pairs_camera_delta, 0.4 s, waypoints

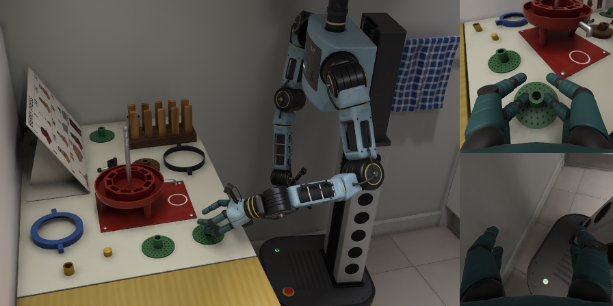R 295 173 2358, 44 35 83, 64 52 -56, 112, tips 19 -66 131, 19 66 131, -19 66 131, -19 -66 131. L -63 191 1582, -85 30 43, 24 -50 83, 29, tips 19 23 131, 19 -23 131, -19 -18 131, -19 18 131. Base. Camera 1857, 3 -85 -52

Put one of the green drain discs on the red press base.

R: position x=+0 y=+0 z=+0 ring ring_x=+0 ring_y=+0 ring_z=+0 | L: position x=-1 y=-8 z=-4 grip=-1 thumb thumb_x=+0 thumb_y=+0 thumb_z=+0 index index_x=+0 index_y=+0 index_z=+0 middle middle_x=+0 middle_y=+16 middle_z=-6 ring ring_x=+0 ring_y=-16 ring_z=-6
